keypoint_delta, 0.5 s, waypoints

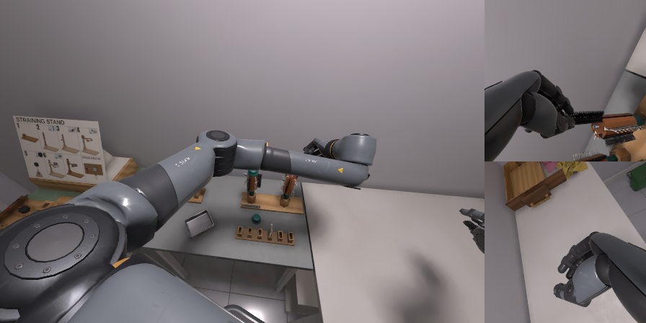R 589 416 213, 8 54 84, 69 58 -43, 17, tips 17 30 124, 25 64 124, 6 63 124, -13 40 66. L 234 458 458, -52 83 17, -33 -1 -95, 2, tips 17 -39 124, 25 -58 124, 6 -56 124, -13 -42 57. Base. Camera 757, 0 70 71, 100 0 0

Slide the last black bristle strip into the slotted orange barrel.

R500500500497498502503503498t501500500i500500500m500499500r500500500 L500509500502499504499499495t501492498i500503499m500504498r500501501 B500500500
